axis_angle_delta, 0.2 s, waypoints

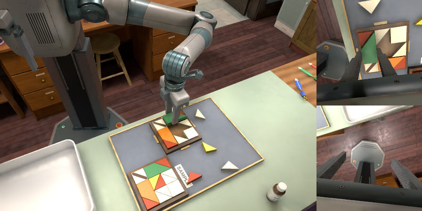R 361 23 319, 0 0 -100, 0 -100 0, 128. L 365 521 59, 0 0 -100, 91 41 0, 42. Base. Camera 923 447 776, -65 3 -76, 4 100 0

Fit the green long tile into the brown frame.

right position: 0.0 0.0 0.0
left position: 0.0 0.0 -0.7; rotation: -0.15 0.16 0.98 0.2; gripper: 3.6
base: 0.0 0.0 0.0
